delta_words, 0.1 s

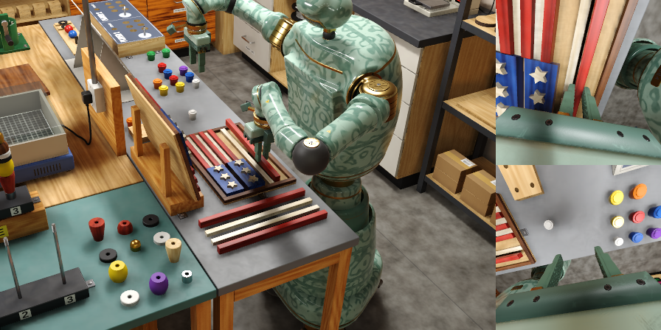R -142 941 1936, 0 100 0, -47 0 89, 60. L 76 1057 1563, -3 100 5, 88 0 47, 15. Base. Camera 1101, 2 57 82, 100 -3 0

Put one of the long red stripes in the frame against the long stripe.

R right 0 L right 2 down 6 near 2 tipnear 1 close 15 B500500500
